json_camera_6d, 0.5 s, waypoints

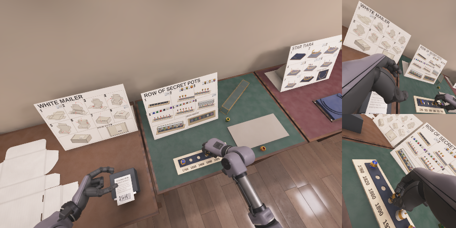R 196 206 827, -3 45 89, -74 -61 29, 12, tips 15 33 124, 22 61 125, 5 59 125, -12 44 55, -28 41 51. L -225 247 598, 84 -8 54, 46 63 -62, 48, tips 15 -15 124, 23 -79 125, 5 -78 126, -11 -41 66, -27 -38 59. Base. Head -17 60. Camera 877, 0 -50 -87
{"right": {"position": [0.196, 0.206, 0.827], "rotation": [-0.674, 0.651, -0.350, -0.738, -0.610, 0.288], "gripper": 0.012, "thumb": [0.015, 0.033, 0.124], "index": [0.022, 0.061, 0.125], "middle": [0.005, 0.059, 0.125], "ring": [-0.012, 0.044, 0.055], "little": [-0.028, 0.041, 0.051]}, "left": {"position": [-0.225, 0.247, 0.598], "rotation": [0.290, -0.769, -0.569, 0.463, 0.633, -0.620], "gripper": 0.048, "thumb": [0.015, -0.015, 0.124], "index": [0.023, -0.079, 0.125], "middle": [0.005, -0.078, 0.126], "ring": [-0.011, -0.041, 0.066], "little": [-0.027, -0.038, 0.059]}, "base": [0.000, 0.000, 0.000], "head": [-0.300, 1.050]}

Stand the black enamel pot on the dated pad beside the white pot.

{"right": {"position": [0.196, 0.211, 0.837], "rotation": [-0.674, 0.651, -0.349, -0.738, -0.610, 0.288], "gripper": 0.000, "thumb": [0.016, 0.046, 0.121], "index": [0.022, 0.054, 0.123], "middle": [0.005, 0.055, 0.123], "ring": [-0.012, 0.044, 0.055], "little": [-0.028, 0.041, 0.051]}, "left": {"position": [-0.225, 0.247, 0.598], "rotation": [0.290, -0.770, -0.569, 0.463, 0.633, -0.620], "gripper": 0.048, "thumb": [0.015, -0.015, 0.124], "index": [0.023, -0.079, 0.125], "middle": [0.005, -0.079, 0.125], "ring": [-0.012, -0.041, 0.065], "little": [-0.027, -0.038, 0.059]}, "base": [0.000, 0.000, 0.000], "head": [-0.300, 1.051]}
